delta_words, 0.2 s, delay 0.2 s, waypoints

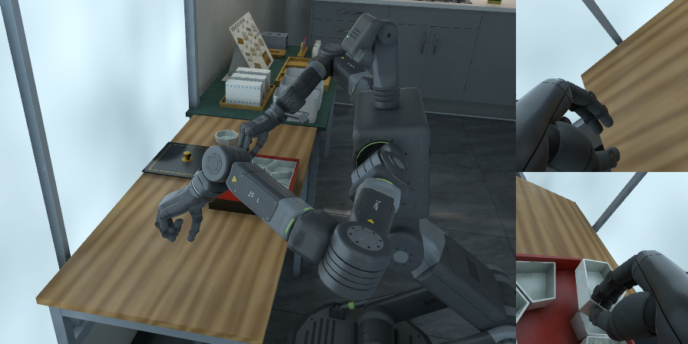R -16 677 1301, -29 94 -19, -79 -34 -52, 0, tips 15 41 124, 23 54 126, 7 54 125, -10 42 56, -22 42 51. L -148 631 848, 0 100 0, 98 0 -21, 23, tips 16 -28 125, 24 -66 125, 6 -66 125, -10 -41 66, -21 -39 59. Base. Camera 797, 1 49 87, 100 -2 0

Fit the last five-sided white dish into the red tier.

R left 9 down 5 near 30 tipnear 1 tipleft 1 open 1t501516494i498491497m498492496r500499500l501499500 L right 0 close 1t500500500i500500500m500501500r500500500l499500499 B500500500
